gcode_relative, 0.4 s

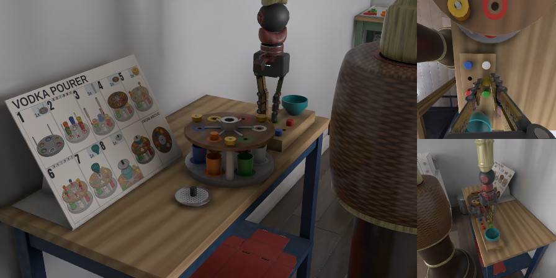R 409 -190 897, 0 1 -100, 100 -10 0, 19. Camera 37 1176 1448, 35 -84 -41, -93 -38 -1

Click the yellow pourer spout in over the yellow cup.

G91 G1 X12.1 Y23.4 Z63.2 A-0.1 B0.2 C9.8 S9.7
